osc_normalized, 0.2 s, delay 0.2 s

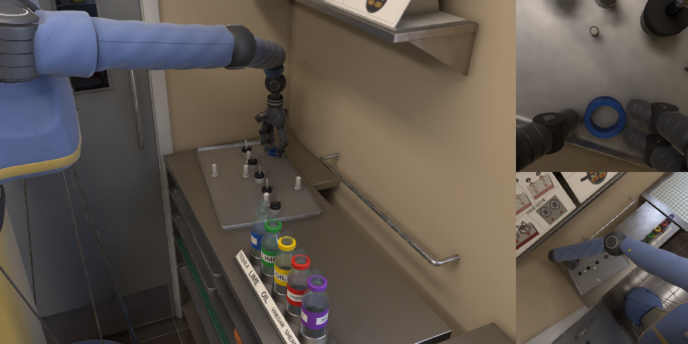R 852 255 29, 0 0 -100, -17 99 0, 43, tips 0 -34 177, 15 32 178, -15 31 178. Base. Camera 197 -1327 919, 30 81 -50, 94 -35 0

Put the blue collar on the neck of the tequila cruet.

[0.000, -0.004, 0.002, 0.000, 0.000, 0.000, 0.74, 0.000, 0.009, 0.000, 0.000, 0.002, -0.002, 0.000, -0.006, -0.002, 0.000, 0.000, 0.000]
